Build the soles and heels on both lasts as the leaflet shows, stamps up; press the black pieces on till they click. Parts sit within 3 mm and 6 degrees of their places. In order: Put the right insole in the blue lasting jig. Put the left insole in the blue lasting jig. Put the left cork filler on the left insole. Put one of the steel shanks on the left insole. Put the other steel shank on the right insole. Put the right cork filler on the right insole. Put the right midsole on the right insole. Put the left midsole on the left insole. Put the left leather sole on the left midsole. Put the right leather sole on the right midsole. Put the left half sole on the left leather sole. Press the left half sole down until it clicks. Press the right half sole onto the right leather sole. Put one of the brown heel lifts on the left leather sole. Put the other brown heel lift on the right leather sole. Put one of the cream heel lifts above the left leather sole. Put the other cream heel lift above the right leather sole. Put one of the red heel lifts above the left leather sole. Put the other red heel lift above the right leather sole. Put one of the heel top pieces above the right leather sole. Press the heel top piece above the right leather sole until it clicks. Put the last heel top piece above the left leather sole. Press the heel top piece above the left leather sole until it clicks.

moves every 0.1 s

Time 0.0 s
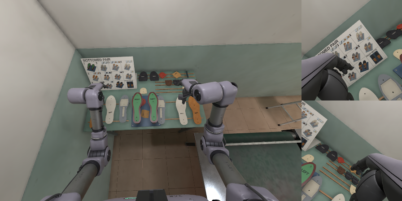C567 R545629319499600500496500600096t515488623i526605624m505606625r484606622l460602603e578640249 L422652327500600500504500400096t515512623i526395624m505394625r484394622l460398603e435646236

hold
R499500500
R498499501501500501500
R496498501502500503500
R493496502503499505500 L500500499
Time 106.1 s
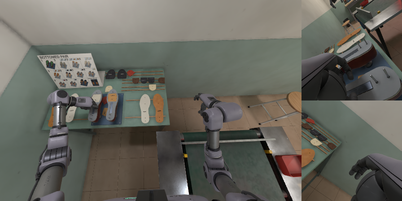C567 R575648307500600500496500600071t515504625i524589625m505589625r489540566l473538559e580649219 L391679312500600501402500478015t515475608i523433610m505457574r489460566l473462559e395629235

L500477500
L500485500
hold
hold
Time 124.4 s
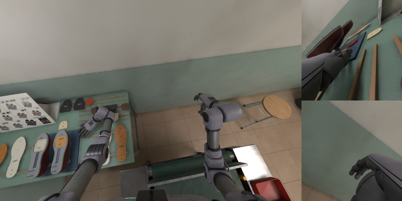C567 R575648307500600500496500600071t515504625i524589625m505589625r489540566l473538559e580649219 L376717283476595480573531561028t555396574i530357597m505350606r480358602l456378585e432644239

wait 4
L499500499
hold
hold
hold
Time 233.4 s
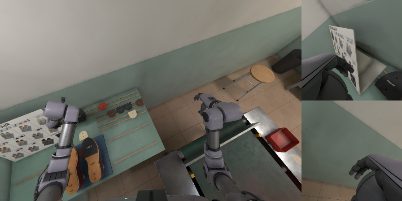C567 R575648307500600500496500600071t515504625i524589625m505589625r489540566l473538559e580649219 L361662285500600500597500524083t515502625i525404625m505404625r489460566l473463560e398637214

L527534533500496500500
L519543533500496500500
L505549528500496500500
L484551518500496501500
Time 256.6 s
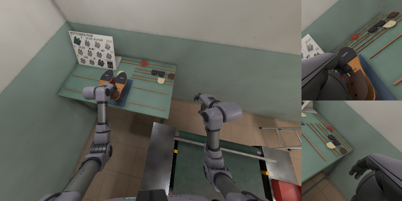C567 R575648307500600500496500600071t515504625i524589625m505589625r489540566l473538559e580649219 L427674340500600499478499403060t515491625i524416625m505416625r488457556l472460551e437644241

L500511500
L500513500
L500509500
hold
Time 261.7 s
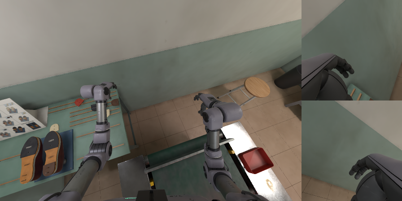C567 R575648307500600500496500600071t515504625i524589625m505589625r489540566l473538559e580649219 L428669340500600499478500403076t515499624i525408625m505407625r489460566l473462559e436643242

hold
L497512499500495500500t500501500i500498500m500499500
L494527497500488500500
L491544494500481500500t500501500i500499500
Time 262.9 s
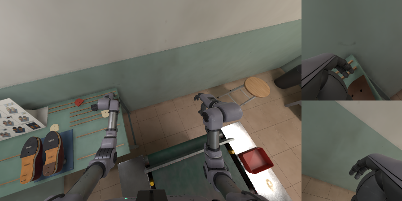C567 R575648307500600500496500600071t515504625i524589625m505589625r489540566l473538559e580649219 L420702337500600500527500404078t515500624i525406625m505407625r489460566l473462559e443647234

L500500500
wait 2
L500500499
hold
L499501499
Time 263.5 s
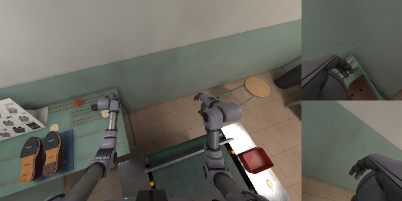C567 R575648307500600500496500600071t515504625i524589625m505589625r489540566l473538559e580649219 L420702336500600500527500404078t515500624i525406625m505407625r489460566l473462559e443647234

hold
hold
hold
L501507500
L501513500
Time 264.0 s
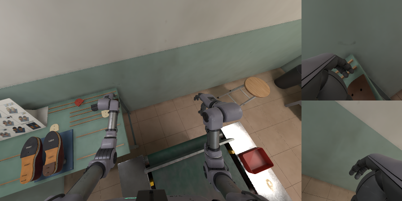C567 R575648307500600500496500600071t515504625i524589625m505589625r489540566l473538559e580649219 L420703336500600500527500404078t515500624i525406625m505407625r489460566l473462559e443647234

L501516500
L500513500
L500508500
hold
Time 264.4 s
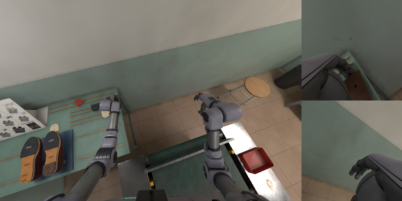C567 R575648307500600500496500600071t515504625i524589625m505589625r489540566l473538559e580649219 L420708336500600500527500404078t515500624i525406625m505407625r489460566l473462559e443647235

hold
hold
Lt500497500i500504500m500504500
Lt500495500i500505500m500505500
Li500505500m500505500
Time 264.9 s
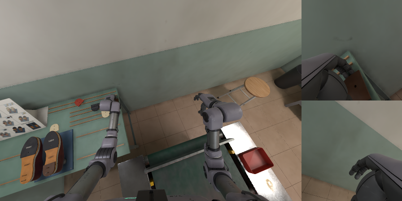C567 R575648307500600500496500600071t515504625i524589625m505589625r489540566l473538559e580649219 L421708336500600500527500404073t515498624i524410625m505410625r489460566l473462559e443647235

Lt500495500i500505500m500505500
Lt500496500i499505500m500505500
Lt500496500i500505500m500505500
Lt500501500i500505500m500505500
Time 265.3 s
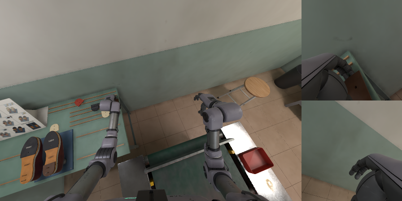C567 R575648307500600500496500600071t515504625i524589625m505589625r489540566l473538559e580649219 L421708336500600500527500404064t515494624i524415625m505415625r489460566l473462559e443647235

Lt500492500i500503500m500503500r500500499
Lt501482499i500506500m500506499r500500497l500500497
Lt502473497i499509499m500509498
Li499510499r500500497
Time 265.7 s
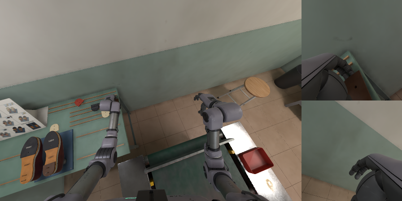C567 R575648307500600500496500600071t515504625i524589625m505589625r489540566l473538559e580649219 L421708336500600500527500404061t515492624i524416625m505416625r489460563l473462557e443647235

Lt502475497i499513499m500513498r500500497l500500498
Li499514499l500500498
Lr500500497l500500498
hold
L496495499500498500500r500499497l500499498
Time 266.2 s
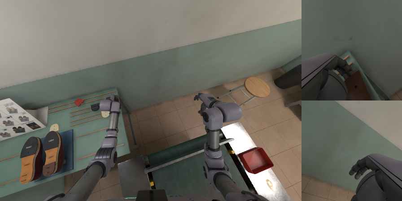C567 R575648307500600500496500600071t515504625i524589625m505589625r489540566l473538559e580649219 L421708336500600500527500404061t515492624i524416625m505416625r489460560l473462554e443647235

L489485497500494500500
L476475492500486500500
L460470487500477500500r500499499l500499498
L449470483500472500500
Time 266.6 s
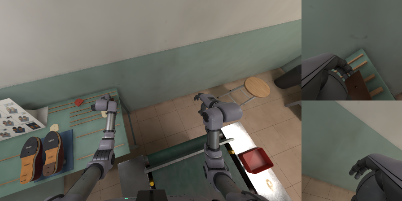C567 R575648307500600500496500600071t515504625i524589625m505589625r489540566l473538559e580649219 L411700333500600500545500411061t515492624i524416625m505416625r488459557l473461552e439648232

L443470483500469501500
L441471482500467501500r500499499l500499499
L442471483499467500500
L442471482499467500500
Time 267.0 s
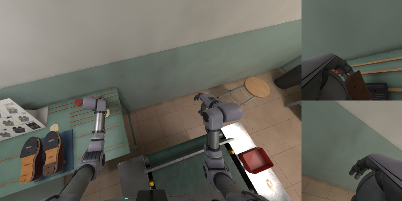C567 R575648307500600500496500600071t515504625i524589625m505589625r489540566l473538559e580649219 L390689327500600501577501436061t515492624i524416625m505416625r488458556l472460551e426646231

L442470483499467500500
L444472483499468501500
L450475485499472501500
L460480488499477500500
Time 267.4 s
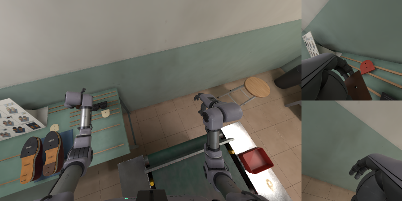C567 R575648307500600500496500600071t515504625i524589625m505589625r489540566l473538559e580649219 L364676319500600500598500481061t515492624i524416625m505416625r488458556l472460550e413640236

L472486491499484500500
L484492495500491500500
L493497497500496500500
hold
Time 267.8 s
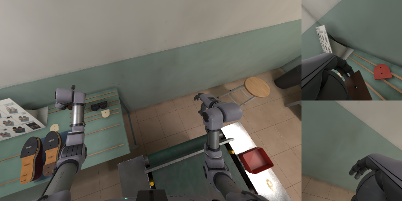C567 R575648307500600500496500600071t515504625i524589625m505589625r489540566l473538559e580649219 L356672316500600500600500497061t515492624i524416625m505416625r488458556l472460550e408636239

hold
L500500501500500501500
hold
L500500500
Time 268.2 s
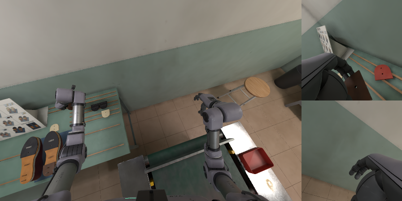C567 R575648307500600500496500600071t515504625i524589625m505589625r489540566l473538559e580649219 L356672316499600500600501497061t515492624i524416625m505416625r488458556l472460550e408636239

B497501504
B488505516
B475509532
B463513548
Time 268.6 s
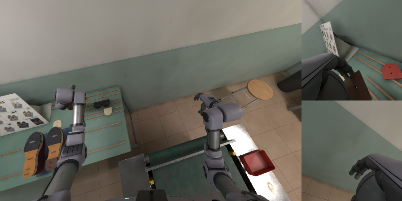C567 R575648308500600500496500600071t515504625i524589625m505589625r489540566l473538559e580649218 L356672317499600500600501497061t515492624i524416625m505416625r488458556l472460550e408636238

B454516560
B448518568
B446518571
B448517568
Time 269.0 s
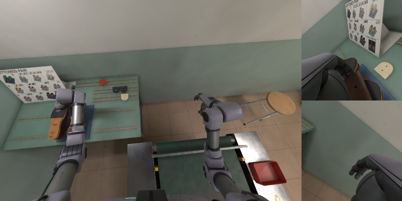C567 R575648307500600500496500600071t515504625i524589625m505589625r489540566l473538559e578649218 L356671316499600500600501497061t515492624i524416625m505416625r488458556l472460550e406636233

B454516560
B462513551
B473510536
B487505518
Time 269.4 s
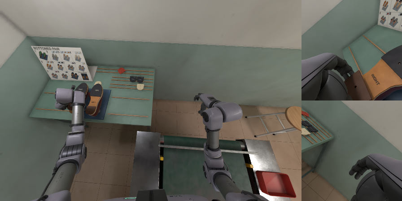C567 R575648307500600500496500600071t515504625i524589625m505589625r489540566l473538559e580649219 L355672316499600500600501497061t515491624i524416625m505416625r488458556l472460550e408636239

hold
hold
hold
hold
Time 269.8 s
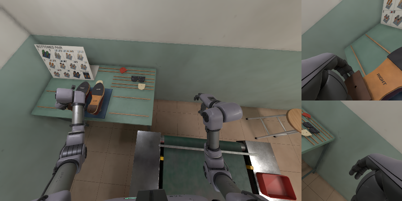C567 R575648307500600500496500600071t515504625i524589625m505589625r489540566l473538559e580649219 L356672316499600500600501497061t515492624i524416625m505416625r488458556l472460550e408636239

hold
hold
L499504500
L498507499499500499500
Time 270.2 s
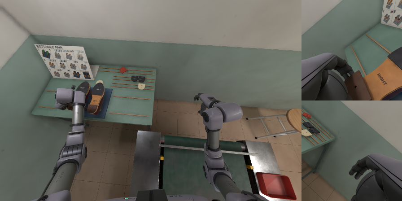C567 R575648307500600500496500600071t515504625i524589625m505589625r489540566l473538559e580649219 L356672316499600500600501497061t515492624i524416625m505416625r488458556l472460550e408636239

L498508499
L499506501
L500508500
L501510500
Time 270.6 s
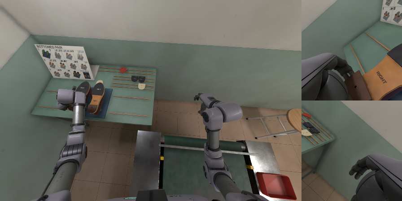C567 R575648307500600500496500600071t515504625i524589625m505589625r489540566l473538559e580649219 L355675316500600499600500497061t515492624i524416625m505416625r488458556l472460550e409636239

L500512500
L500511500
L500507500
hold
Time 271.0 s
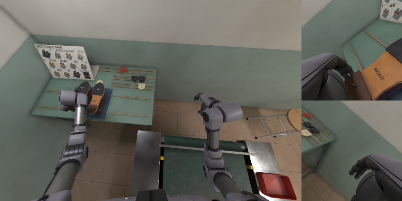C567 R575648307500600500496500600071t515504625i524589625m505589625r489540566l473538559e580649219 L355679316500600499600500497061t515492624i524416625m505416625r488458556l472460550e410637239

hold
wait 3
L501500501
hold
hold
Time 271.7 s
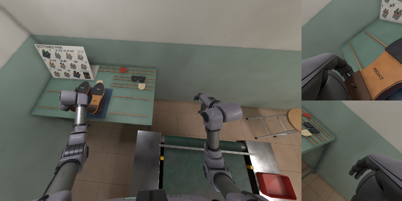C567 R575648307500600500496500600071t515504625i524589625m505589625r489540566l473538559e580649219 L355680316500600499600500497061t515492624i524416625m505416625r488458556l472460550e410637239

hold
Lt500487499i500507500m500507499
Lt499500500i500501500m500501500
Lt500501500i500499500m500499500
hold
Lt501500500i500499500m500499500
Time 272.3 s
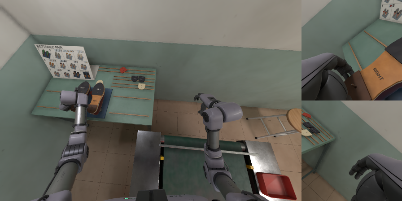C567 R575648307500600500496500600071t515504625i524589625m505589625r489540566l473538559e580649219 L355680316500600499600500497064t515494624i524414625m505414625r488458556l472460550e410637239

Lt500501500i500499500m500499500
Lt500505500i500495500m500495500
Lt500507500i501493500m500493500r500502505l500501504
Lt500505500m500495500r500501505
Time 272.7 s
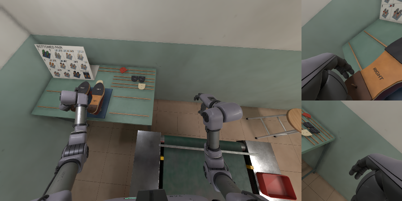C567 R575648307500600500496500600071t515504625i524589625m505589625r489540566l473538559e580649219 L355680316500600499600500497076t515499624i525408625m505408626r488459558l472460553e410637239

Lt500502500i500498500r500500506l500501504
L500497500r500501506l500501504
L500493500l500501504
L500488500t500499500l500501504
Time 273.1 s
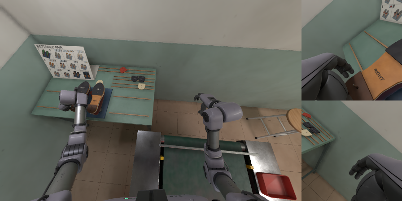C567 R575648307500600500496500600071t515504625i524589625m505589625r489540566l473538559e580649219 L356678316500600499600500497078t515500624i525407625m505407626r489460565l473462558e410637239

L500481500r500500501
L500479500
L500481500
L500487500
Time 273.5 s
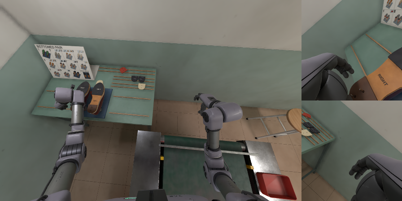C567 R575648307500600500496500600071t515504625i524589625m505589625r489540566l473538559e580649219 L356671316500600499600500497077t515499624i525407625m505407626r489460566l473462559e408636239

hold
hold
hold
B502498499
B505492498
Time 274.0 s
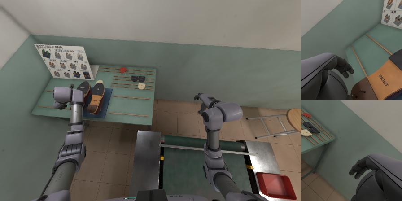C567 R575648307500600500496500600071t515504625i524589625m505589625r489540566l473538559e580649219 L355669316500600499600500497077t515499624i525407625m505407626r489460566l473462559e408635240

B510484497
B516475495
B522467493
B526460491
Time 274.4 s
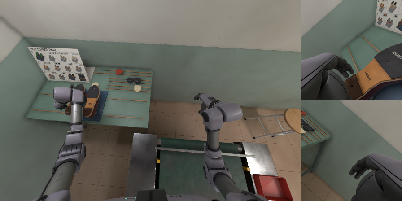C567 R575648307500600500496500600071t515504625i524589625m505589625r489540566l473538559e580649219 L355669316500600499600500497077t515499624i525407625m505407626r489460566l473462559e408635240

B530454490
B534448489
B536446488
B537443488
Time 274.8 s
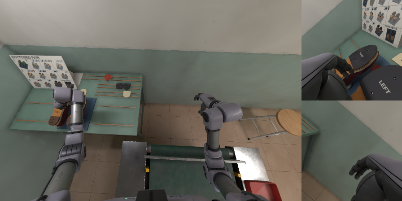C567 R575648307500600500496500600071t515504625i524589625m505589625r489540566l473538559e583649220 L356669316500600499600500497077t515499624i525407625m505407626r489460566l473462559e411635242

L500500500 B538442488
B539440487
B538441487
B536444488
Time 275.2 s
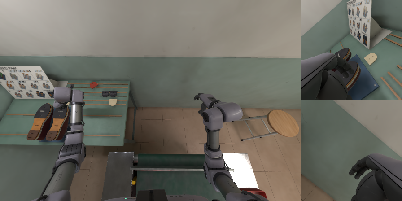C567 R575648307500600500496500600071t515504625i524589625m505589625r489540566l473538559e580649218 L356669316500600499600500497077t515499624i525407625m505407626r489460566l473462559e408636239

B534448489
B531453490
B526460491
B522466492
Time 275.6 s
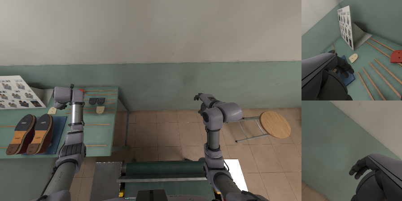C567 R575648307500600500496500600071t515504625i524589625m505589625r489540566l473538559e580649219 L356669316500600499600500497077t515499624i525407625m505407626r489460566l473462559e408636239

B517474494
B512483496
B506491498
hold
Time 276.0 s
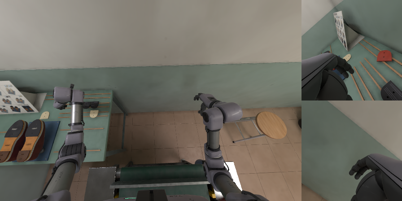C567 R575648307500600500496500600071t515504625i524589625m505589625r489540566l473538559e580649218 L356669316500600499600500497077t515499624i525407625m505407626r489460566l473462559e408636239

hold
hold
hold
hold
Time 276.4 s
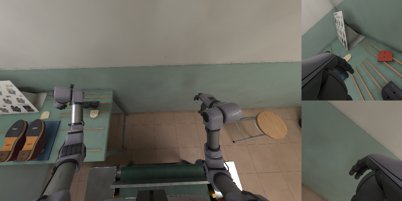C567 R575648307500600500496500600071t515504625i524589625m505589625r489540566l473538559e580649219 L355669316500600499600500497077t515499624i525407625m505407626r489460566l473462559e408635239

hold
L501501500i500501500
L506508499t500496500i500504500m500504500
L513517498500499500500t500495500i499505500m500505500
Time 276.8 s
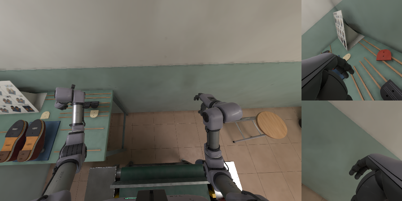C567 R575648307500600500496500600071t515504625i524589625m505589625r489540566l473538559e580649219 L357671316500600499600500497073t515497624i524410625m505409626r489460566l473462559e408636239

L521529497500498500500t500495500i499505500m500505500
L528538497501497500500t500495500i499505500m500505500
L531542497t500499500i500501500m500501500
L531541496500498500500t500494500i500503500m500503499
